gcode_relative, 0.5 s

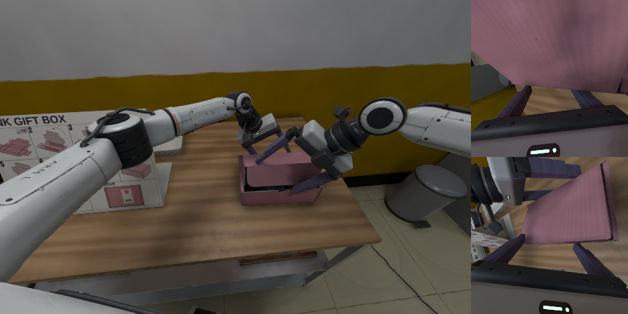R 480 -39 873, 4 56 -83, -17 -81 -56, 128. L 631 -33 789, 13 -52 -85, -20 82 -53, 96. Base. Head 12 46. Camera 148 16 1264, 68 14 -72, 20 -98 0

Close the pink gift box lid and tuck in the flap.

T1 G91 G1 X-1.8 Y-0.3 Z-16.0 A-14.3 B4.8 C0.0 S123.0
